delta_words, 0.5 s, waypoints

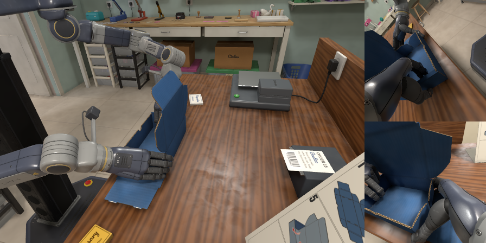R -121 418 460, 16 71 69, 97 -1 -23, 96, tips 13 -23 117, 22 120 114, 6 117 121, -11 111 119, -28 110 98. L -82 419 643, 3 100 -1, 28 0 96, 25, tips 16 -26 124, 23 -67 124, 6 -66 124, -10 -42 51, -22 -40 52. Base. Camera 448, -2 54 84, 100 4 0

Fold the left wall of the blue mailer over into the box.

R down 1 away 1 tipaway 0t497507502i500492504m499483503r499498501l500500500 L down 13 away 5 tipleft 2 open 7t500504501i500497501m500497501r499500520l501501506 B500500500
